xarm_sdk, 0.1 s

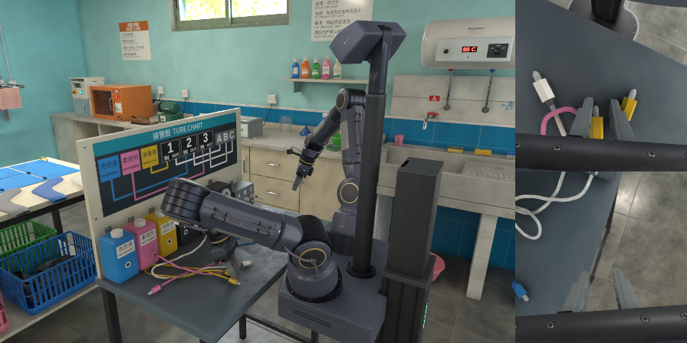R 418 -428 115, 33 14 -93, 39 -92 0, 30. L 327 163 15, -33 -12 -94, -34 94 0, 21. Base. Camera -293 976 691, 52 -80 -31, -84 -54 -1
right.set_servo_cartesian([418.0, -427.6, 115.0, 179.7, -20.8, 23.2])
right.set_gripper_position(236)
left.set_servo_cartesian([327.2, 162.8, 14.8, 180.0, -20.7, -160.1])
left.set_gripper_position(163)
base.move(0.0, 0.0, 0.0)

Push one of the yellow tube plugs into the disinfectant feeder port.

right.set_servo_cartesian([418.1, -427.3, 115.3, 179.7, -20.8, 23.2])
left.set_servo_cartesian([342.9, 169.3, 13.3, 180.0, -20.3, -159.9])
base.move(0.1, 0.0, 0.0)
